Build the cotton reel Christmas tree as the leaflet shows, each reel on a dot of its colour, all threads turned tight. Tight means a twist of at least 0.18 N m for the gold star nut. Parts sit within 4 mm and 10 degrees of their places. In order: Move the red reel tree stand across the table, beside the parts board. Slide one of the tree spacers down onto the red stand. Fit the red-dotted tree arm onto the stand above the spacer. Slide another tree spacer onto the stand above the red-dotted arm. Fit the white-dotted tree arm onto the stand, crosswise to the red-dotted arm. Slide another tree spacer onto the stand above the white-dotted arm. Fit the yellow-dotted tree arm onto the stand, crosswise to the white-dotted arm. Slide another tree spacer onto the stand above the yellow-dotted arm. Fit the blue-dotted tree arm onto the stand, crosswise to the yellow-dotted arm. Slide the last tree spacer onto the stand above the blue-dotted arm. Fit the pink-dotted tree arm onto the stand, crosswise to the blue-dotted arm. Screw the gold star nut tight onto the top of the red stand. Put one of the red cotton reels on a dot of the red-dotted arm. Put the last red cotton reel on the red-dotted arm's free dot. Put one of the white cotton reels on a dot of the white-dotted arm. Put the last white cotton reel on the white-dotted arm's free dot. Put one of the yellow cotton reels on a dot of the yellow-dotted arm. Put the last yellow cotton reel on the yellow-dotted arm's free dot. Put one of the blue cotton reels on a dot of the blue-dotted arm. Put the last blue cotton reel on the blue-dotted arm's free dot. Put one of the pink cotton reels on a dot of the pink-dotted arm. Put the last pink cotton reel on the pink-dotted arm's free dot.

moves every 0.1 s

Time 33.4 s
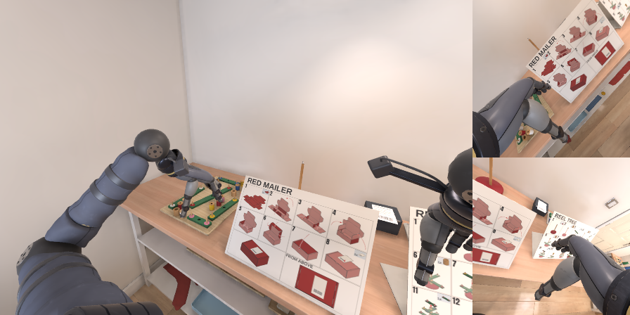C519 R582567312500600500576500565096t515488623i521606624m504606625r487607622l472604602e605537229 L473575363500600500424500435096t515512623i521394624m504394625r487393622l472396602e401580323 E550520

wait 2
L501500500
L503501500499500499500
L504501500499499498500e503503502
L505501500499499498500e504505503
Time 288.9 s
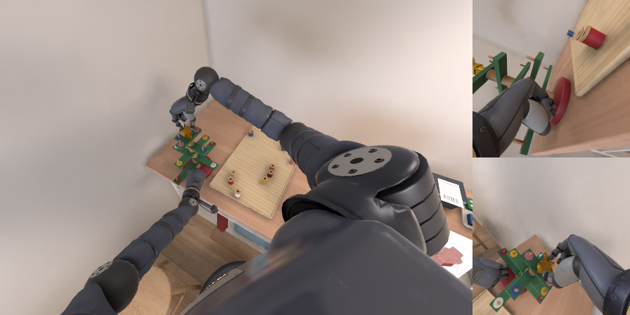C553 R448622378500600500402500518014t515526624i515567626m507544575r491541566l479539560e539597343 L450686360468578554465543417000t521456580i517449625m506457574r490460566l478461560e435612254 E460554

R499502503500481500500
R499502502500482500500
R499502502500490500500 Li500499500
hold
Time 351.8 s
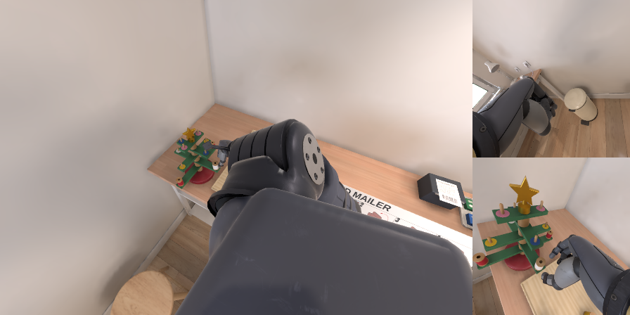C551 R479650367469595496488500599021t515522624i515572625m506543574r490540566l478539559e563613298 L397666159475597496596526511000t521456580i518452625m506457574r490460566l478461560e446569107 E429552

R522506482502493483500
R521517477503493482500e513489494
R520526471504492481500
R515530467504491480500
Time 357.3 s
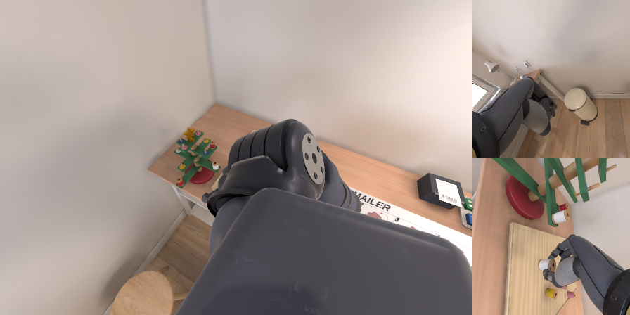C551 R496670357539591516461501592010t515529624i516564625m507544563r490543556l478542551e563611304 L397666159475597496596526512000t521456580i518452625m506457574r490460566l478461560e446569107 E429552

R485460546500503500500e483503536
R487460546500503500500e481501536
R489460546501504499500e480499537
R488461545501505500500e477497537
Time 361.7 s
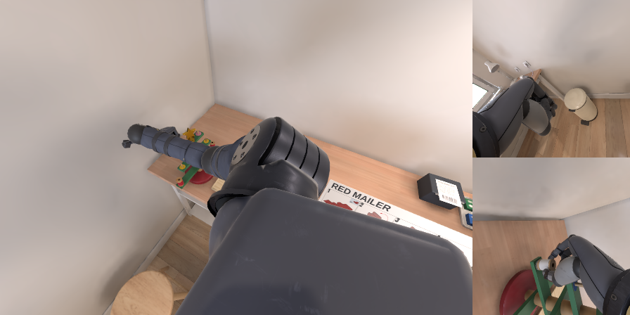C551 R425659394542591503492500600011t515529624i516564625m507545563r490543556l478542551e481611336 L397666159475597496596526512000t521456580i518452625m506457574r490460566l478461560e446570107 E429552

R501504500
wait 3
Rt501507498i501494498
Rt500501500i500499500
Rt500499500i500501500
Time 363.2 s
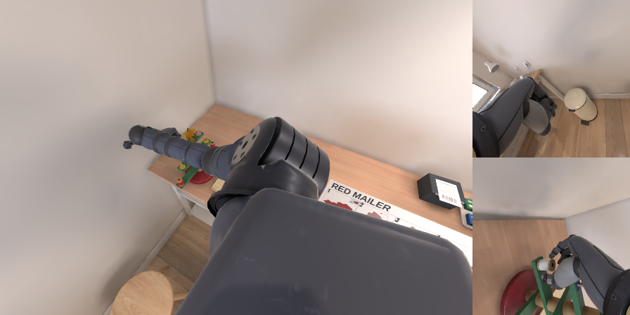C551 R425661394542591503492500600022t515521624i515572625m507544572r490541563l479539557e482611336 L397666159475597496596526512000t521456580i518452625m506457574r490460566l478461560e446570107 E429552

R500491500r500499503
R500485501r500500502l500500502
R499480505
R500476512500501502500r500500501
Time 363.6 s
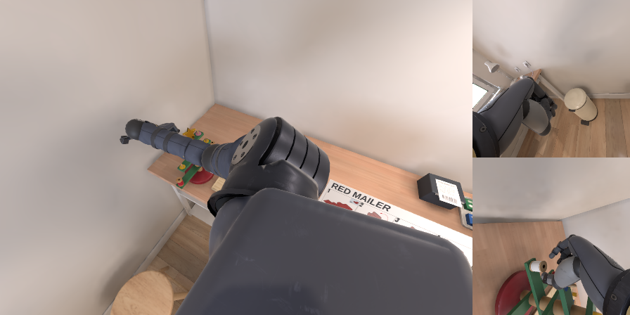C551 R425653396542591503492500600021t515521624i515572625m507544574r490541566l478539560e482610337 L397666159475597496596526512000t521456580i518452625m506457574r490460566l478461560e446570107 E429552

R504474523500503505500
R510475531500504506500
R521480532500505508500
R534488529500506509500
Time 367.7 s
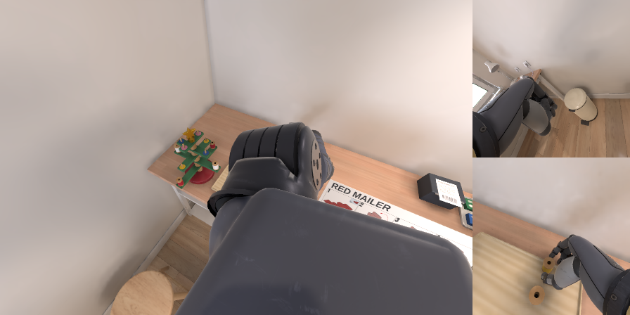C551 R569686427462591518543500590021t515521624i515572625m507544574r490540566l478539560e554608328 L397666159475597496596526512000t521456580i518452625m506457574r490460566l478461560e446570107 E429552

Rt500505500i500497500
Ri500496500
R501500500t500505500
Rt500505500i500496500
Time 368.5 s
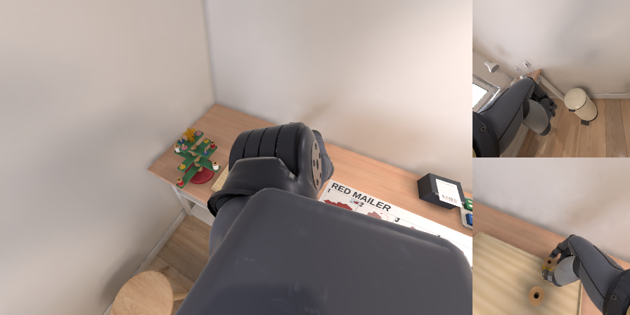C551 R569686427462591518543500590012t515528625i515567625m507544574r490540566l478539560e554608328 L397666159475597496596526511000t521456580i518452625m506457574r490460566l478461560e446570107 E429552

R500500500t501511496i501490497m500500497r500500497l501500497
Rt501512496i501489497
Rt501511497m500500497r500500497l501500497
Rm500500497r500500497l501500497
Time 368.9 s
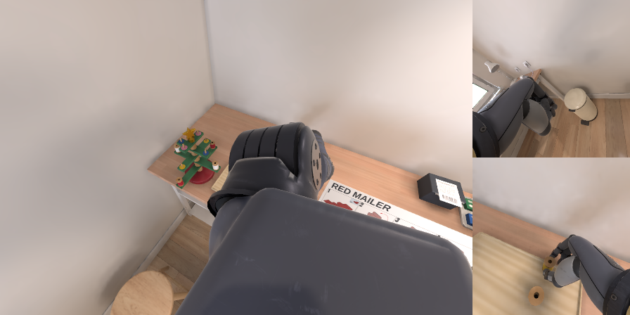C551 R569686427462591518543500590010t515530624i515566625m507544570r490540562l479539556e554608328 L397666159475597496596526512000t521456580i518452625m506457574r490460566l478461560e446570107 E429552

Rm500500497
Rm500500497r500500497l500500498
Rm500500497l500500498
hold
Rm500500497r500501497l500501498
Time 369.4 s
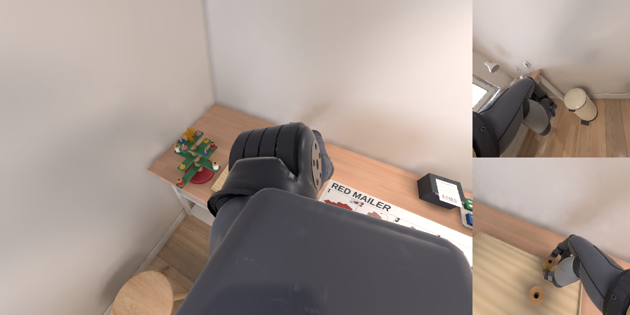C551 R569686427462591518543500590010t515530624i515566625m507544566r490540559l479539553e554608328 L397666159475597496596526512000t521456580i518452625m506457574r490460566l478461560e446570107 E429552

hold
R500499500
R500492500m500501498r499501499l500501499
R497485499500499500500
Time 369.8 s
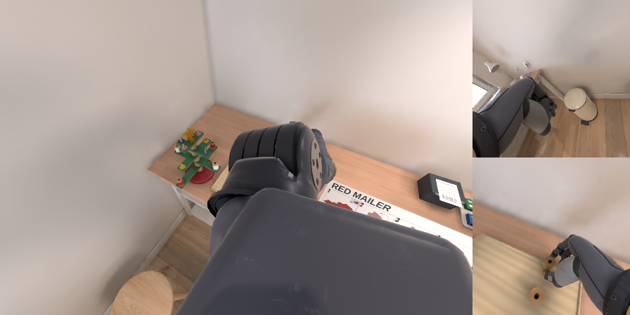C551 R569683427462591518543500590011t515530624i515566625m507544563r490541557l479541552e555608327 L397666159475597496596526511000t521456580i518452625m506457574r490460566l478461560e446570107 E429552

R488479497500496500500
R477475495500493500500r500502499l500501499
R464470493500489500500
R455467491500486500500
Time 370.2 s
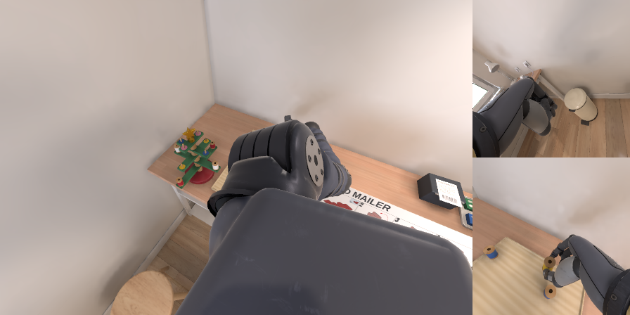C551 R556672424461591513531500595011t515530624i515566625m507545563r490543556l478542551e562607319 L397666159475597496596526512000t521456580i518452625m506457574r490460566l478461560e446570107 E429552

R451466491500484501500
R450466490500484501500
R449467490500484501500
R449469490499484501500
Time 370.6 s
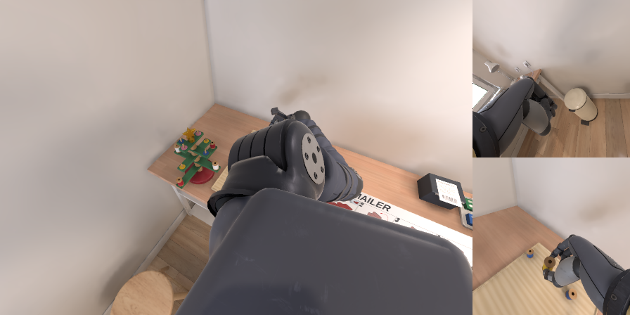C551 R537659419458591505511500599011t515530624i515566625m507545563r490543556l478542551e566605314 L397666159475597496596526512000t521456580i518452625m506457574r490460566l478461560e446570107 E429552

R447473490499484500500
R444478490500484500500
R442483489500484501500
R442486488500485501500
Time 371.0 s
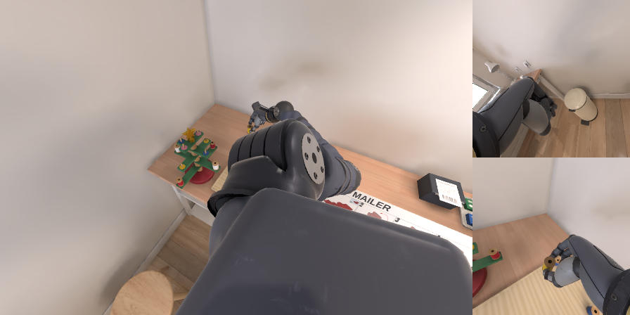C551 R509648413459591493484500599011t515530624i515566625m507545563r490543556l478542551e566603318 L397666159475597496596526512000t521456580i518452625m506457574r490460566l478461560e446570107 E429552

R442488488500485501500
R441489488500485501500e490497522
R441490488500485500500
R442491488500485500500
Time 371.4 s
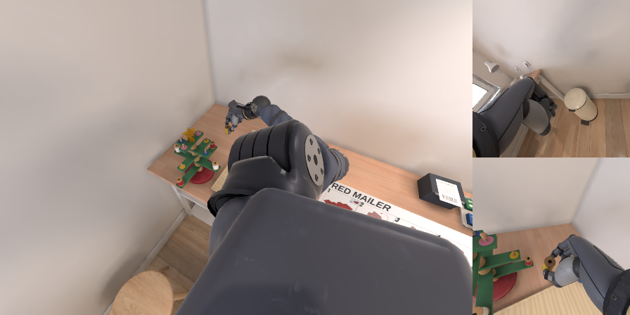C551 R483643407461591484462500592011t515530624i515566625m507545563r490543556l478542551e561603327 L397665159475597496596526512000t521456580i518452625m506457574r490460566l478461560e446569107 E429552

R443493488499485500500
R446495488499486500500
R459498491500489501500
R474501494500493501500
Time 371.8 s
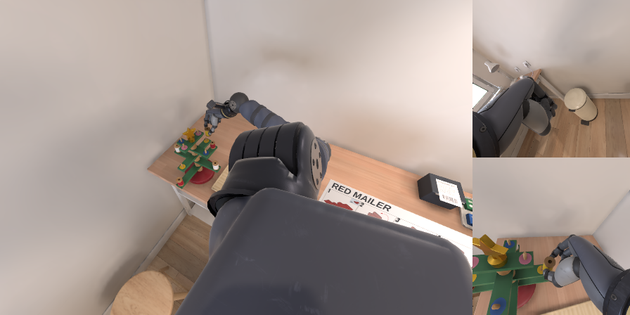C551 R463642402465591476445501583011t515530624i515566625m507545563r490543556l478542551e553602337 L397666159475597496596525511000t521456580i518452625m506457574r490460566l478461560e446569107 E429552

R488501497
hold
hold
hold
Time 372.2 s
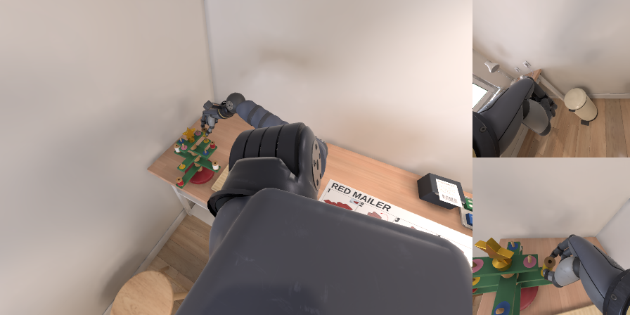C551 R461642401465591476444500583011t515530624i515566625m507545563r490543556l478542551e550602339 L397665159475597496596526512000t521456580i518452625m506457574r490460566l478461560e446569107 E429552

hold
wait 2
R500501500
R500503499
R500505498501500500500
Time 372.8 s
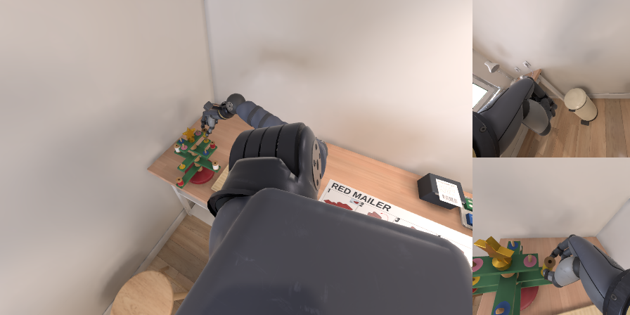C551 R461643401465591476444500583011t515530624i515566625m507545563r490543556l478542551e550602338 L397665159475597496596526512000t521456580i518452625m506457574r490460566l478461560e446569107 E429552

R500505498
R500505498
R500505498
R500506499
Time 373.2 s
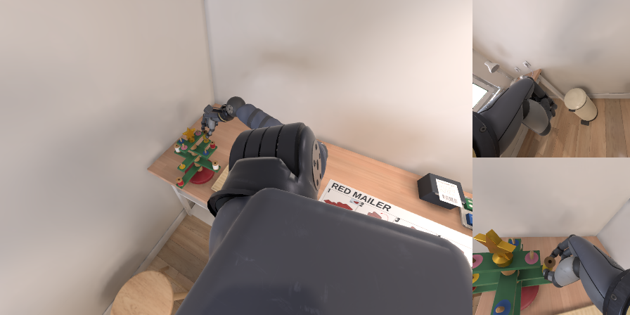C551 R461645400465591477444500583011t515530624i515566625m507545563r490543556l478542551e551603337 L397665159475597496596526512000t521456580i518452625m506457574r490460566l478461560e446569107 E429552

R500506500
R500507500
R500508500
R500508501
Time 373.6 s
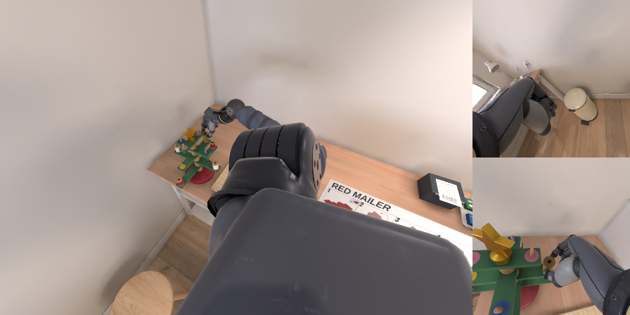C551 R461648400465591477444500583010t515530624i515566625m507545563r490543556l478542551e550604337 L397666159475597496596526511000t521456580i518452625m506457574r490460566l478461560e446569107 E429552

R500506500
R500505500
R500505500
R499504500
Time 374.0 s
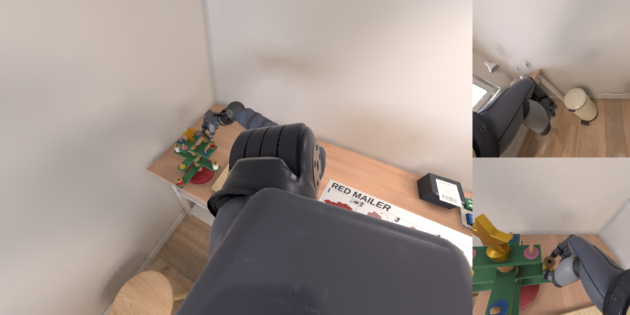C551 R461650401465591477444500583010t515530624i515566625m507545563r490543556l478542551e549605337 L397666159475597496596526512000t521456580i518452625m506457574r490460566l478461560e446569107 E429552

R499503500
hold
hold
Rt500509498
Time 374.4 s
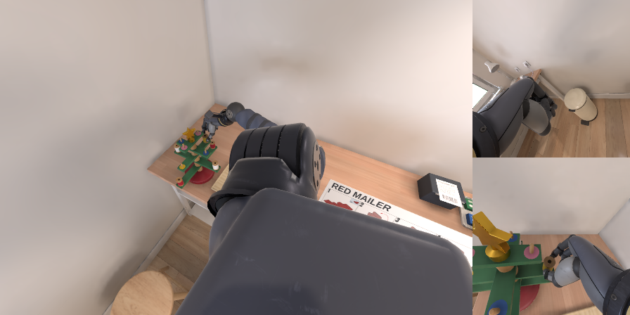C551 R461651400465591477444500583010t515530624i515566625m507545563r490543556l478542551e549605336 L397665159475597496596526511000t521456580i518452625m506457574r490460566l478461560e446569107 E429552

Rt500504499i501495499
R500499500t501500500i500501500
Rt501499500i500502500
Rt501497500i500503500
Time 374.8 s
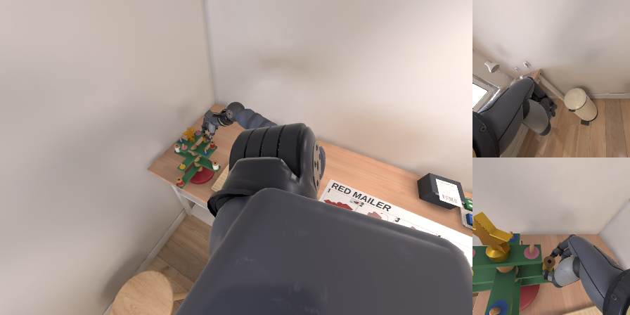C551 R461651400465591477444500583013t515528624i515568625m507545563r490543556l478542551e549605336 L397665159475597496596526511000t521456580i518452625m506457574r490460566l478461560e446569107 E429552

Rt500496500i500503500
hold
Rt500496500i500502500m500499505r500498504l500498504
Ri500502500m500499506r500499503l500499503
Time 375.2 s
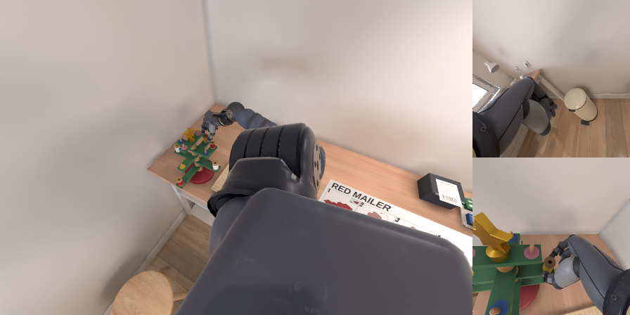C551 R461651400465591477444500583018t515524624i515570625m507544565r490542558l478541552e549605336 L397665159475597496596526512000t521456580i518452625m506457574r490460566l478461560e446569107 E429552

R500496500t500497500m500500506r500498507l501498506
R500489500m499500506r500500504l501499503
R502485499m499500506r500500504l500500502
R504484497501499499500r500500502l500500502
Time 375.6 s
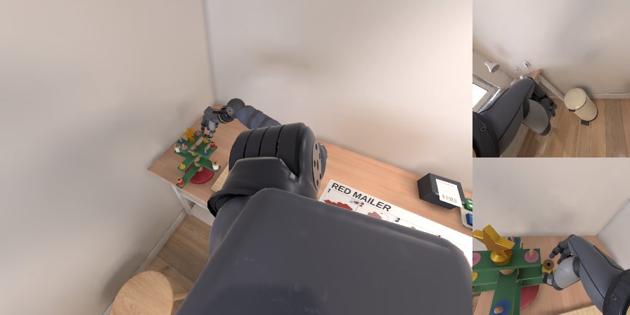C551 R461647400465591477444500583021t515522624i515572625m506544572r490541563l478539556e550604337 L397665159475597496596526511000t521456580i518452625m506457574r490460566l478461560e446569107 E429552

R513485490502500496500m500500502r500500502l501499502
R526488481504500493500r500500502l501499503
R538491473506500490500r500500502
R545493467508500488500r500499501
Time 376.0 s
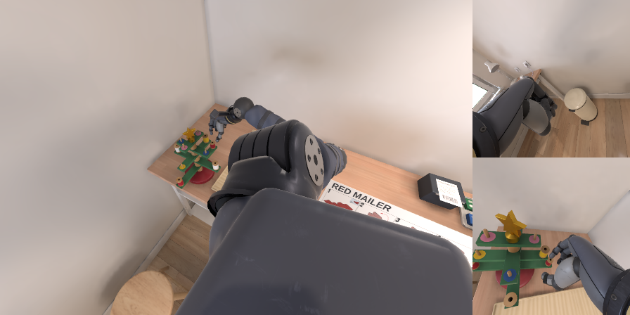C551 R475641391477596484444500583021t515522624i515572625m506544574r490541566l479539559e560601330 L397665159475597496596526511000t521456580i518452625m506457574r490460566l478461560e446569107 E429552

R548497464509500487500r500499501
R548501464508499487500
R547506464508499486500m500500501e522500447
R546513465509500486500e519498444
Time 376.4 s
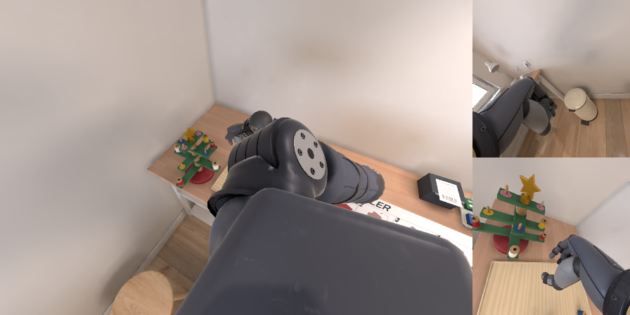C551 R497643376496600498444499583021t515522624i515572625m506543574r490540566l479539559e574598310 L397665159475597496596526512000t521456580i518452625m506457574r490460566l478461560e446569107 E429552

R544521466509500486500e518490447
R541528466508500486500
R537535469508500486500
R534540472508500487500
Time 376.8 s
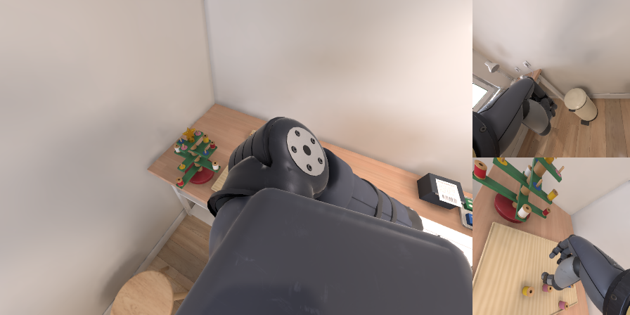C551 R515656363517598512444500583021t515522624i515572625m506543574r490540566l479539559e579596286 L397666159475597496596526512000t521456580i518452625m506457574r490460566l478461560e446570107 E429552

R530544475508500487500
R526547477508500487500e483510457
R519542483507499490500e488506475
R511532490505499493500e493505491
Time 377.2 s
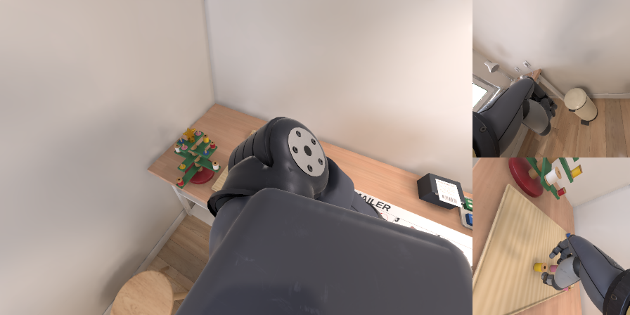C551 R527674355533592523443500582021t515522624i515572625m506543574r490540566l479539560e573599268 L397666159475597496596525512000t521456580i518452625m506457574r490460566l478461560e446570107 E429552

R505519496e496504498
Re498502500
R500501500500500499500
R500500500
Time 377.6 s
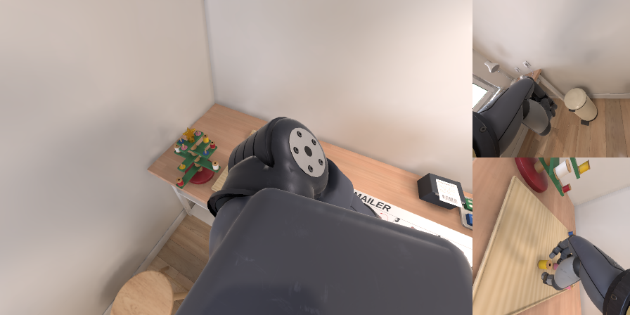C551 R527678354535591524443500582021t515522624i515572625m506543574r490540566l479539560e572601267 L397666159475597496596526511000t521456580i518452625m506457574r490460566l478461560e446570107 E429552

hold
hold
hold
hold
R501500502
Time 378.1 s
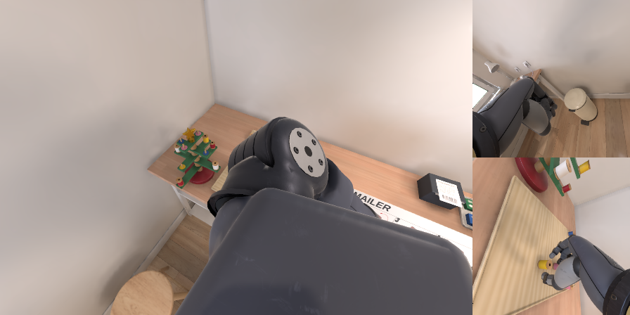C551 R527678354535591524443500582021t515522624i515572625m506543574r490540566l479539560e572601267 L397666159475597496596526511000t521456580i518452625m506457574r490460566l478461560e446570107 E429552

R504503508
R507507515
R509511518500501501500
R509514517
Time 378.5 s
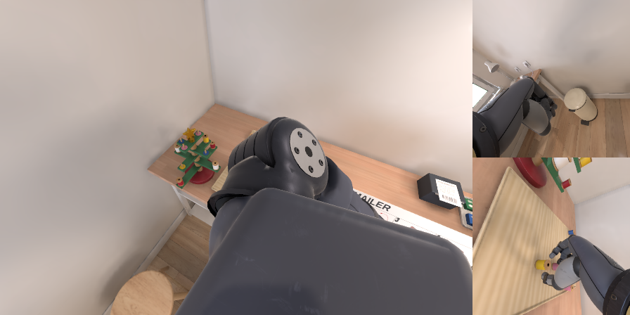C551 R530680359535591524444500583021t515522624i515572625m506543574r490540566l479539560e573602272 L397666159475597496596526512000t521456580i518452625m506457574r490460566l478461560e446570107 E429552

R505514510
R502512504
R500508500
hold
